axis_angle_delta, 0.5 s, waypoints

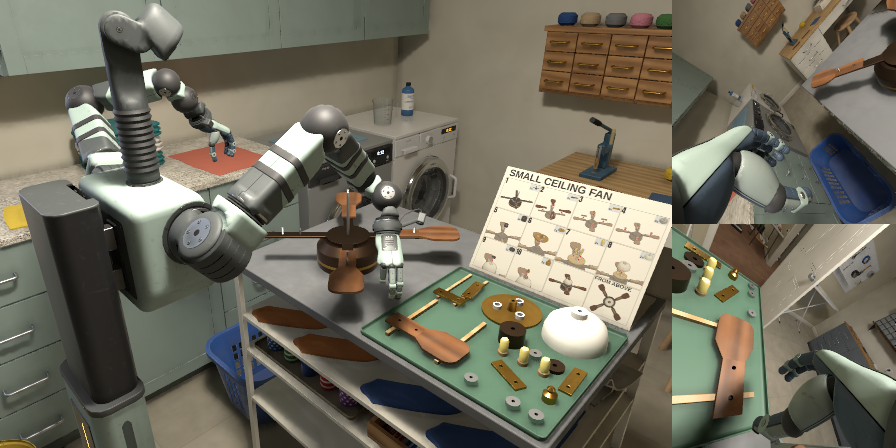R 437 -315 116, -1 1 -100, -69 -73 1, 58, tips 12 4 105, 20 75 105, 5 75 105, -8 34 55. L 426 331 283, 0 0 -100, -99 -17 0, 48, tips 13 -9 104, 17 -70 106, 4 -70 105, -10 -71 103. Base. Camera -314 -928 712, 62 66 -42, 72 -69 -1

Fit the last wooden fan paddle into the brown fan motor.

right position: 1.3 -5.9 -1.9; rotation: -0.03 -0.03 -1.00 33.3; gripper: 5.8; thumb: 0.0 0.1 0.0; index: 0.0 -0.1 0.0; middle: 0.0 -0.1 0.0; ring: 0.0 0.0 0.0
left position: 0.0 0.0 0.0; gripper: 4.8; thumb: 0.0 0.0 0.0; index: 0.1 0.0 -0.1; middle: 0.0 -0.1 0.1; ring: 0.0 0.0 0.0
base: 0.0 0.0 0.0
